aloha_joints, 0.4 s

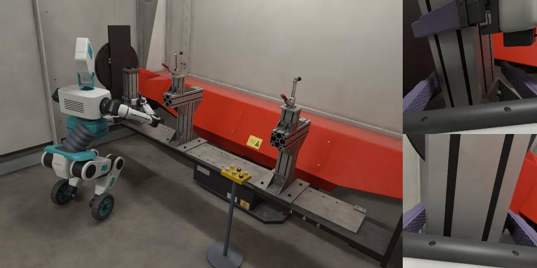R joints 57 39 -63 95 -49 15 -65, 597 20 221, 47 88 0, 88 -47 0, 128. L joints 41 1 -80 93 -51 -94 -99, 553 -19 129, 98 19 2, 19 -98 0, 128. Torso joints 39. Base. Camera -1538 -1502 1043, 85 33 -41, 39 -92 7
[0.711, 0.017, -1.394, 1.625, -0.890, -1.646, -1.719, 1.00, 0.989, 0.679, -1.099, 1.653, -0.852, 0.264, -1.135, 1.00, 0.039, 0.000, 0.000, 0.000]

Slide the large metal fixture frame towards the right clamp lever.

[0.735, 0.003, -1.399, 1.600, -0.861, -1.550, -1.712, 1.00, 0.983, 0.674, -1.056, 1.579, -0.840, 0.257, -1.145, 1.00, 0.040, 0.000, 0.000, 0.000]
